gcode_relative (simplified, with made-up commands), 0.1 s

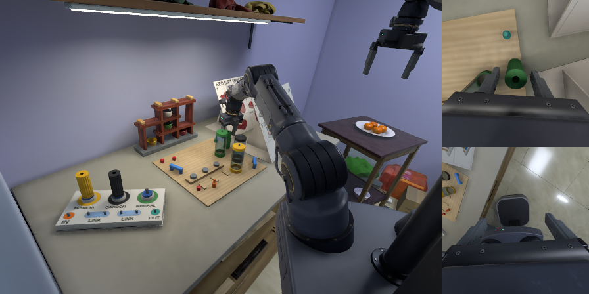R 441 -64 486, 0 0 -100, 0 -100 0, 110. L 651 430 82, 11 8 -99, 64 -77 1, 58. Base. Camera -374 374 603, 86 7 -50, 13 -99 8

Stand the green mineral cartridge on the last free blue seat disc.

T2 G91 G1 X0.0 Y0.0 Z0.0 A0.0 B0.0 C0.0 S25.1
